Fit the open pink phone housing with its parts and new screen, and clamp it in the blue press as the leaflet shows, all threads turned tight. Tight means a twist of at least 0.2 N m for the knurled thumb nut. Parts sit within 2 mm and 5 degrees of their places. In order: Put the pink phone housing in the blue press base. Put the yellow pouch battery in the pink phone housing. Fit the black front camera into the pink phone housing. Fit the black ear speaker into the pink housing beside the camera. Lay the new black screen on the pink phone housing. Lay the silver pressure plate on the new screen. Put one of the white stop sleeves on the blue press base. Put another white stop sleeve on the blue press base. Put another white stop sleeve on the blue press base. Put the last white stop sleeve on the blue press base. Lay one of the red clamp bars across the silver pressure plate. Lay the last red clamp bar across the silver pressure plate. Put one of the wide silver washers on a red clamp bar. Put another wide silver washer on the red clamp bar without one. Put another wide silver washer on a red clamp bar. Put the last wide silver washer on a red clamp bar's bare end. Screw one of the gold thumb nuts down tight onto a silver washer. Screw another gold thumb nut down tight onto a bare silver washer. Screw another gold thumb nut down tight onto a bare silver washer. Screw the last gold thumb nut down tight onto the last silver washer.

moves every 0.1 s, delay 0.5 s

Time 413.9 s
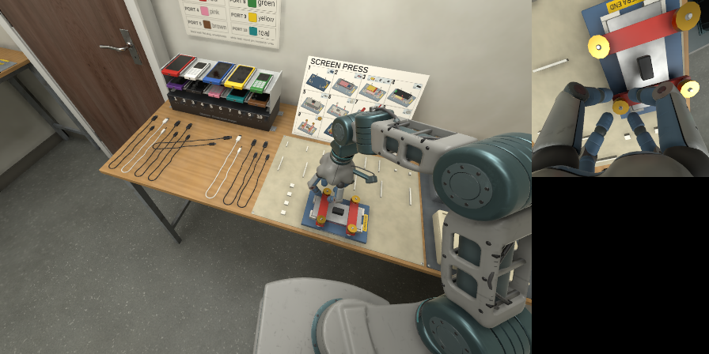C554 R553660355500600500404500473041t500471657i530500657m500530657r470500657e575562295

R499500500500453500500t500504500m500495500r505500500
R500500500500478500500t500504500i496500500m500495500r505500500
Rt500504500i496500500m500495500r505500500
Rt500504500m500495500r505500500
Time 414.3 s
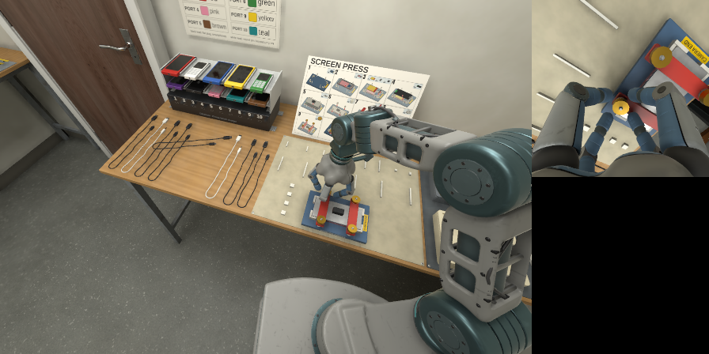C554 R553661355500600499461500408040t500471657i530500657m500530657r470500657e575561296

Rt500504500i496500500m500495500r505500500
R500500500500505500500t500504501i496500501m500500499r500500499
R500500500500526500500t500499500i496500500m500500499r499500499
R500500500500548500500t500503498i496500498m500493497r507500497e500503498
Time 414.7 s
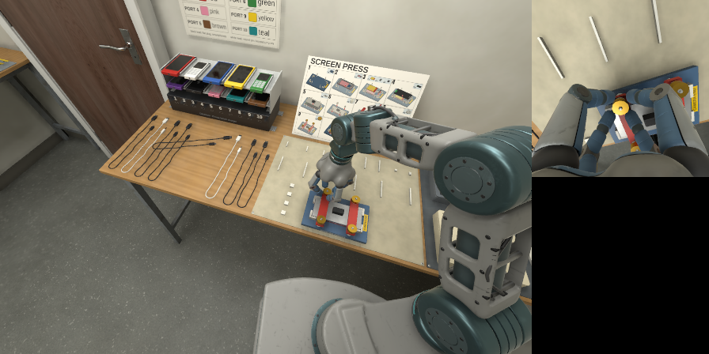C554 R553661355500600500514500401029t500476657i525500657m500524657r476500657e575560296

R500500500500558500500t500509495i488500494m500483493r515500494
R500500500501559500500t500514493i481500489m500477489r523500489
R500500501500560500500t500514493i480500488m500477488r523500488
R500499500500560500500e500502498
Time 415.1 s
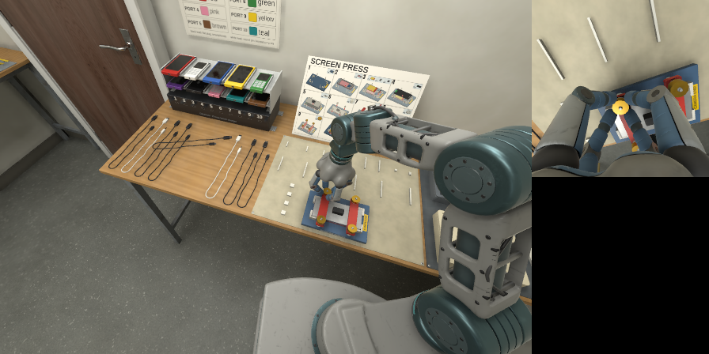C554 R553660355500600500507500400025t500479658i522500658m500522658r478500658e575560296

R500499500500560500500
R500499500500560500500
R500499501500560500500i481500490
R500499501500559500500e499505498
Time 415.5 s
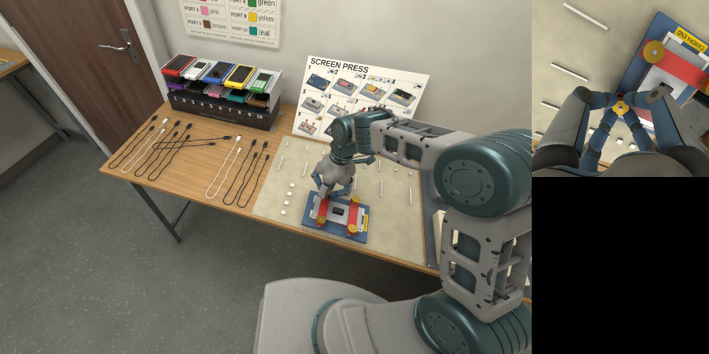C554 R553661355500600500432500427020t500481656i520500657m500519657r481500657e575561296

R500499500500559500500
R500499500500560500500
R500499501500560500500
R500499501500560500500
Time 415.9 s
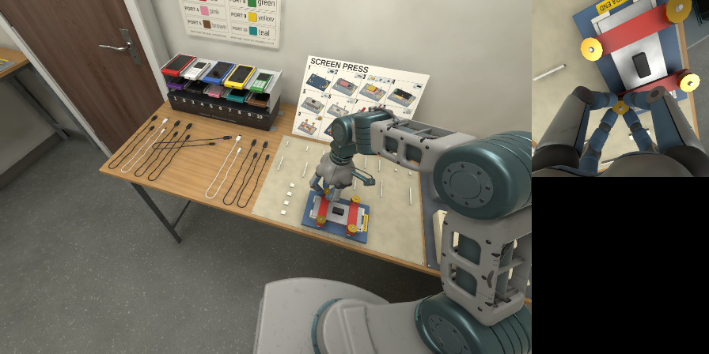C554 R553661355500600500400500505020t500481656i519500656m500519657r481500657e575562295

R500499501500560500500e500503498
R500499501500560500500
R500499501501560500500
R500499501501559501500
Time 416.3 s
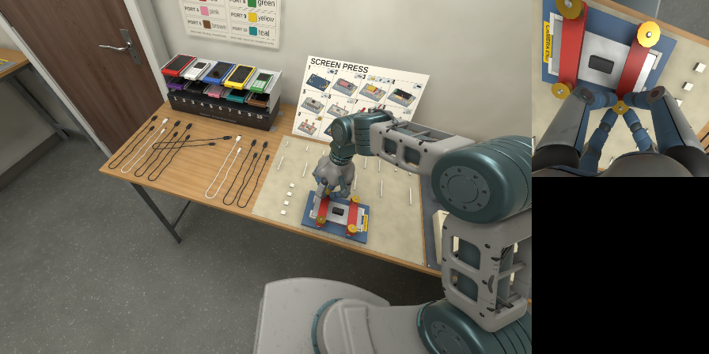C554 R553661355500600500438500579020t500481656i520500656m500519657r481500657e574563294

R500499501500559501500e501503498
R500499501500560501500
R500499501500560500500
R500499501500560500500e500503497
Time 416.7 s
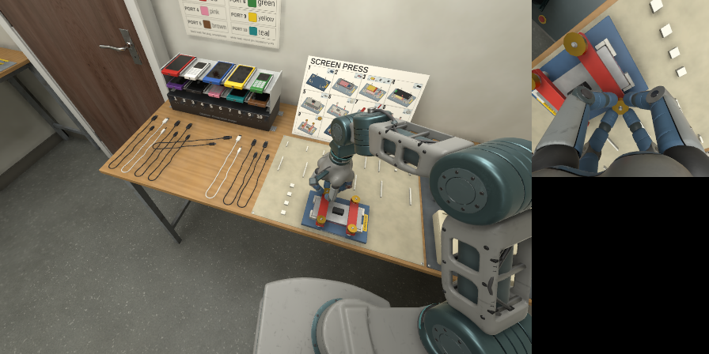C554 R553661355501600500520500598020t500481656i519500656m500519657r481500657e574564294

R500499501501560500500
R500499501501556500500
R500499501500537500500i482499490m501477488
R500499501500518500500i482499490m501477487r523499487
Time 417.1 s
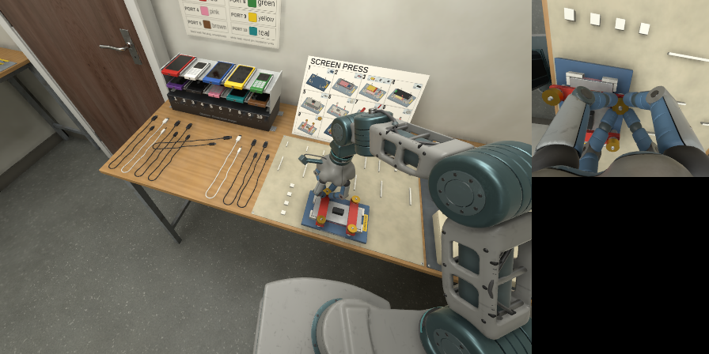C554 R553661355500600500587500549020t500481656i519500656m500519657r481500657e574564294

hold
hold
Rt500512494i483499491m501478488r522499488
Rt500506497i491500496m501489495r511500495
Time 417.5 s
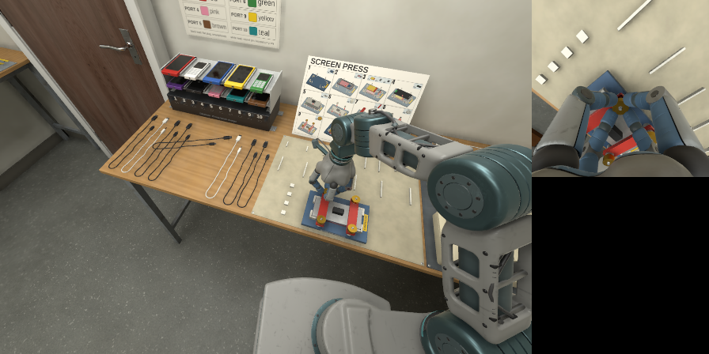C554 R553661355500600500596500472020t500481656i519500656m500519657r481500657e574565293

Rt500499500i501500500m500501500r499500500
Rt500498500i502500500m500502500r498500500
Rt500496500i504500500m500504500r496500500
Rt500494500i506500500m500506499r495500499
Rt500494501m500506500r494500500
Rm500504500r496500500
